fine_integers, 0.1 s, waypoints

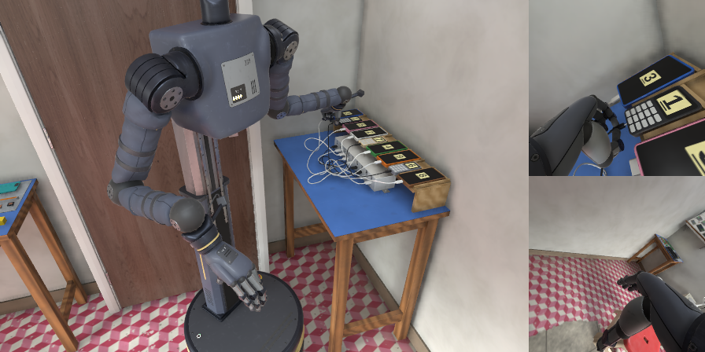R 339 -301 169, 0 0 -100, 99 17 0, 96, tips 15 -12 123, 21 106 124, 4 106 125, -13 107 122, -28 104 102. L 10 718 103, 1 9 -100, 87 -50 -3, 0, tips 16 -37 106, 19 -54 108, 7 -45 63, -10 -43 56, -22 -42 51. Base. Camera 752 -673 830, -55 64 -54, 78 62 -5
33933,-30089,16891,-20217,-24037,37,9600,1497,-1208,12305,2111,10571,12422,395,10637,12530,-1255,10676,12160,-2817,10440,10220,1046,71755,10349,-26547,-15398,-893,0,1640,-3717,10565,1907,-5402,10804,665,-4482,6319,-1022,-4336,5582,-2173,-4163,5123,0,0,0

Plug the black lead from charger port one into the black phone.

34034,-29976,16958,-20238,-24037,1,9600,1492,-1200,12307,2112,10562,12425,393,10631,12533,-1256,10666,12164,-2816,10434,10224,1330,72163,10363,-26203,-15963,-852,0,2042,-5571,9410,2309,-3607,9554,665,-4408,6379,-1050,-4288,5598,-2109,-4096,5187,15,0,-13
